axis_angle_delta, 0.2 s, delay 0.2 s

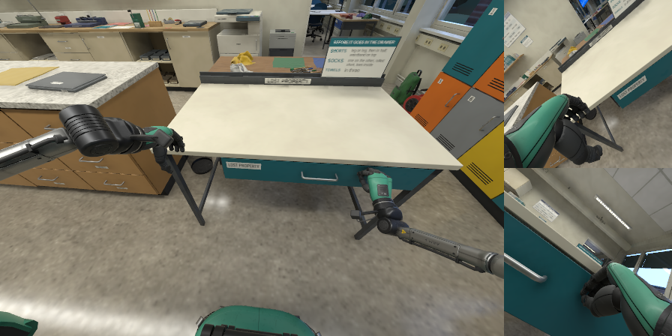R 651 -375 708, 85 0 -53, 53 0 85, 0, tips 14 42 123, 21 51 125, 4 49 125, -13 51 122, -28 53 109. L 498 270 901, 13 0 -99, -99 3 -13, 63, tips 15 -8 124, 21 -86 125, 4 -86 125, -12 -85 122, -28 -88 109. Base. Head 6 36. Camera 172 9 1231, 68 8 -73, 10 -100 -2

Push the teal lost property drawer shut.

right position: 0.6 0.0 -0.1; rotation: -0.89 0.28 0.35 0.1; gripper: 0.0; thumb: 0.0 0.2 -0.1; index: 0.0 0.1 0.0; middle: 0.0 0.0 0.0; ring: 0.0 0.0 0.0; little: 0.0 0.0 0.0
left position: 0.0 0.0 0.0; thumb: 0.0 0.0 0.0; index: 0.0 0.0 0.0; middle: 0.0 0.0 0.0; ring: 0.0 0.1 0.0; little: 0.0 0.1 0.0
head: -0.1 0.0
